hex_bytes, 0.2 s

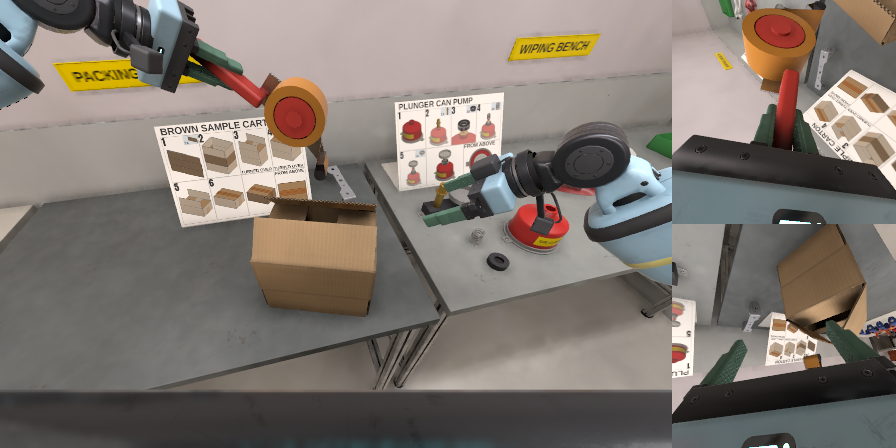R 202 321 380, -59 71 39, -55 0 -83, 110. L -180 135 494, 65 53 54, -65 76 5, 22. Base. Head 0 45. Camera 596, 0 71 71, 100 0 0

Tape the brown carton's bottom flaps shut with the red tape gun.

67B9178FD8238238300007FD80080080D8027FBFFC800800800800800
